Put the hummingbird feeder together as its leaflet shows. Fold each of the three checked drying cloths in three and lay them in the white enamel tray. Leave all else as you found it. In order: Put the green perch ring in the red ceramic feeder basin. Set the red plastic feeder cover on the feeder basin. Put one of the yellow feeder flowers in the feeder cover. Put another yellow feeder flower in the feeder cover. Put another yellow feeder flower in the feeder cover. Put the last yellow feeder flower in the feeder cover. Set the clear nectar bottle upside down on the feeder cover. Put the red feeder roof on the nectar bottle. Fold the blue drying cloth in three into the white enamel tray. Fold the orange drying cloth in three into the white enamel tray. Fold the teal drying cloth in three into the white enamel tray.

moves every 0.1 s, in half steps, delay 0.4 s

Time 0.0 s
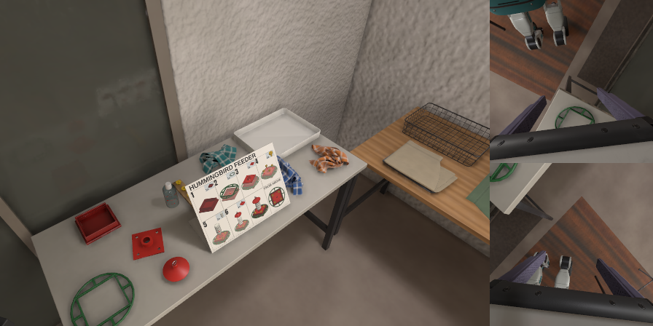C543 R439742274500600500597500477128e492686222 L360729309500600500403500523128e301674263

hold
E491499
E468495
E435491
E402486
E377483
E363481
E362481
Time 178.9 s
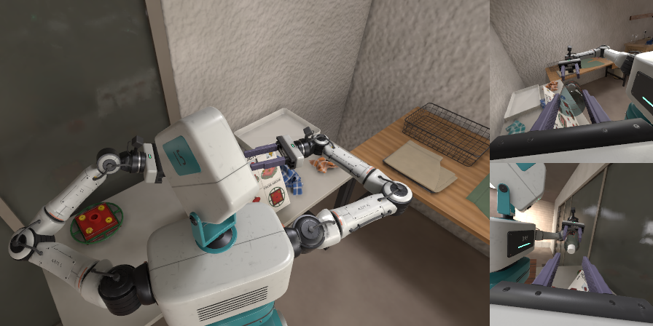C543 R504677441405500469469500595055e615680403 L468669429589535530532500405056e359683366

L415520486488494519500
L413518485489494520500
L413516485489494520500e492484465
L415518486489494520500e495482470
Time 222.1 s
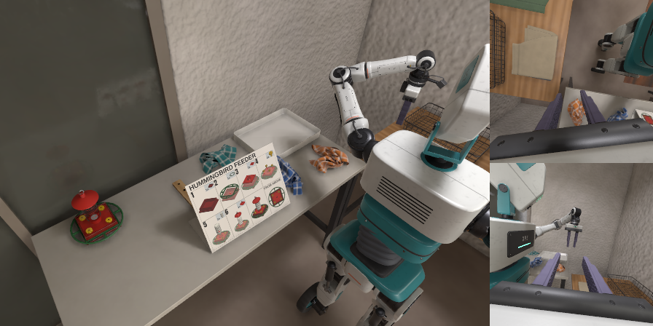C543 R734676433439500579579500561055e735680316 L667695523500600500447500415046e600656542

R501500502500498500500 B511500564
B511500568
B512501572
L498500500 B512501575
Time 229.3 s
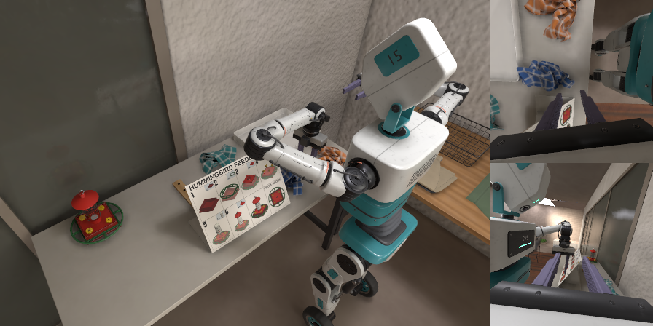C543 R615676545423500436436500577055e732680550 L567732492500600500576500435046e514657440

hold
hold
hold
hold
hold
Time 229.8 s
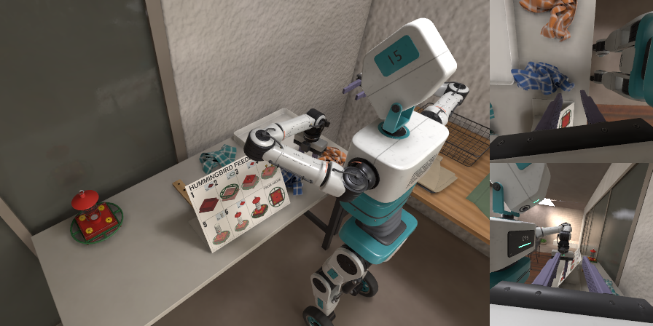C543 R615676545423500436436500577055e732680550 L568738493500600500576500435046e514660442

hold
L498506499500506500484
L496512499500514500500
L494522498500522500500
L493528496500526500500
L494528495500528500500
L494528495500530500500
L493528496500530500500
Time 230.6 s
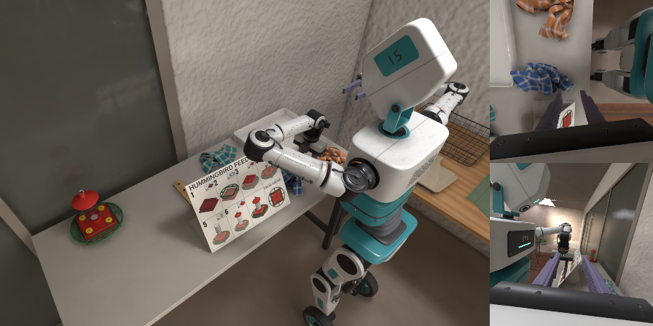C543 R615676545423500436436500577055e732680550 L568739492500600500572500431044e513661442

L493530496500528500500
L493530496500528500500
L494528495500530500500
L494528495500530500500
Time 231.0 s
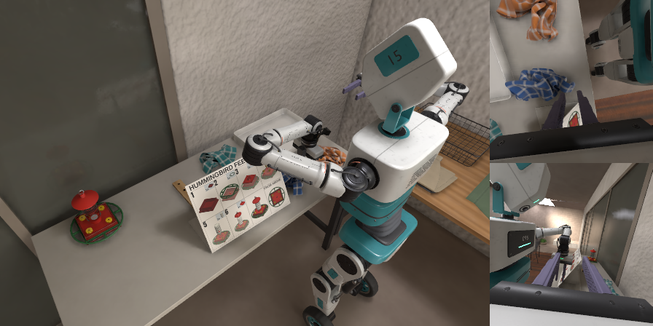C543 R615676545423500436436500577055e732680550 L566745492500600500556500417030e512665441

L493530496500528500500
L493530496500528500500
L493528496500530500500
L493528496500530500500
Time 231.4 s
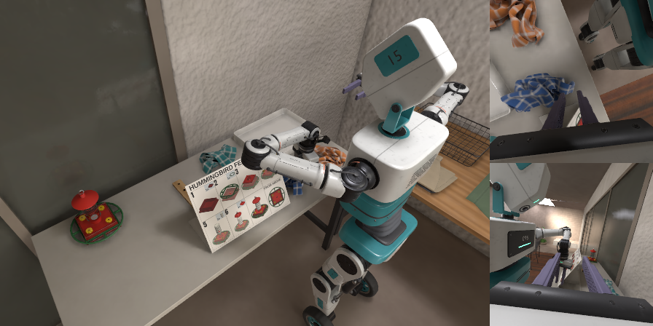C543 R615676545423500436436500577055e732680550 L565751491500600500536500407030e511669440

L493530496500526500500
L494538495502520501500e498512499
L495546496502512501500
L497550497500506500500
